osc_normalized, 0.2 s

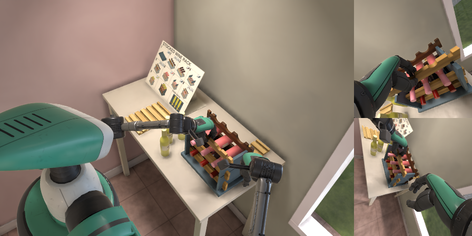R 481 -227 332, 1 1 -100, 70 71 1, 27, tips 15 26 125, 24 68 126, 6 67 125, -10 40 66, -22 39 59. L 550 29 236, 25 0 -97, -97 -1 -25, 6, tips 15 -37 123, 23 -58 125, 6 -58 124, -10 -42 57, -21 -38 54. Base. Camera 10 -509 1093, 41 58 -70, 82 -57 1

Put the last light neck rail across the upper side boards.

[0.000, 0.000, 0.000, 0.000, 0.000, 0.000, 0.44, 0.000, 0.000, 0.000, 0.000, 0.000, 0.000, 0.000, 0.000, 0.000, 0.000, 0.000, 0.000, 0.000, 0.000, 0.000, -0.001, -0.010, -0.011, 0.026, 0.000, 0.000, 1.00, 0.000, 0.000, 0.000, 0.000, 0.000, 0.000, 0.000, 0.000, 0.000, 0.000, 0.000, 0.000, 0.000, 0.000, 0.000, 0.000, 0.000, 0.000]
